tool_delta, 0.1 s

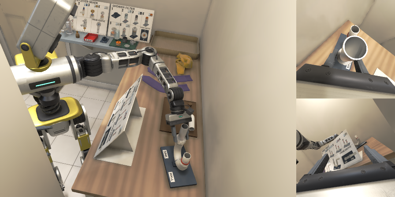R -372 787 550, 97 -26 3, 14 41 -90, 110. L 228 758 586, 21 77 -60, -95 0 -33, 50. Base. Camera 923, 6 67 74, 100 -10 0

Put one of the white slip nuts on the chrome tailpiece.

R500500500 L499501502479500525490 B500500500
